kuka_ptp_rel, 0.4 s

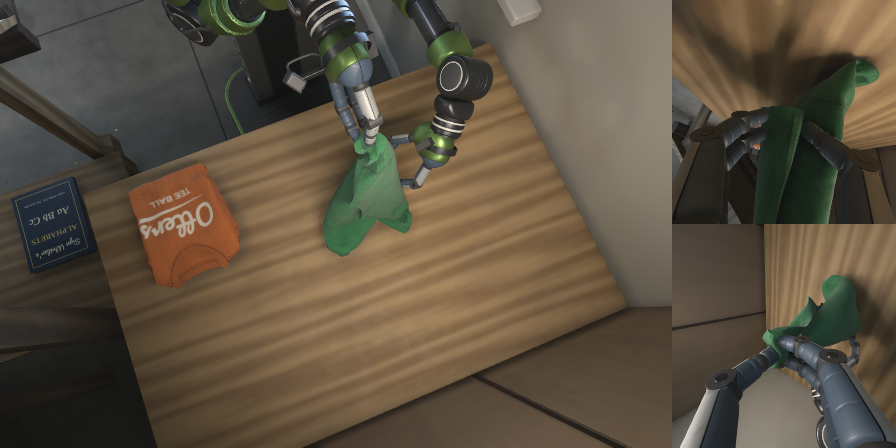R joints -33 5 137 -33 -67 -164, 544 -48 376, 64 -1 -76, -76 -8 -64, 0, tips 0 -11 145, 12 2 147, -12 4 146. L joints -5 5 95 34 -59 -167, 545 31 103, -8 -67 -74, 100 -4 -8, 36, tips 0 27 145, 12 -26 147, -12 -26 147. Torso joints 684. Base. Camera 754 -197 973, -18 8 -98, 44 90 0

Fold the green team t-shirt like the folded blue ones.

L: GRIP(20.3)
L: SET_thumb({thumb_x 0.0, thumb_y -6.2, thumb_z 0.0})
L: SET_index({index_x 0.0, index_y 7.4, index_z 0.0})
L: SET_middle({middle_x 0.0, middle_y 6.0, middle_z 0.0})
